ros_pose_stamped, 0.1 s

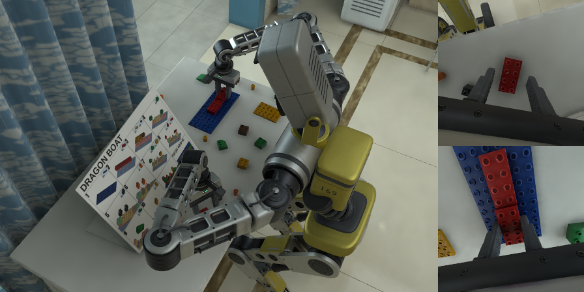R 448 -261 30, 0 0 -100, 100 -2 0, 31. L 243 221 49, -24 13 -96, 47 88 0, 53. Base. Camera -128 811 1274, 30 -54 -79, -88 -48 0
right_pose: {position: {x: 0.4484, y: -0.2607, z: 0.0303}, orientation: {x: -0.715, y: -0.699, z: -0.003, w: 0.000}}
right_gripper: {position: 0.0306}
left_pose: {position: {x: 0.2432, y: 0.2214, z: 0.0491}, orientation: {x: -0.241, y: -0.961, z: -0.034, w: 0.134}}
left_gripper: {position: 0.0531}
base: {forward: 0.0000, left: 0.0000, turn_left: 0.000}

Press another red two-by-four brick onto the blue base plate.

right_pose: {position: {x: 0.4491, y: -0.2597, z: 0.0277}, orientation: {x: -0.715, y: -0.699, z: -0.003, w: 0.000}}
right_gripper: {position: 0.0208}
left_pose: {position: {x: 0.2432, y: 0.2214, z: 0.0494}, orientation: {x: -0.241, y: -0.961, z: -0.034, w: 0.134}}
base: {forward: -0.0001, left: 0.0000, turn_left: 0.000}
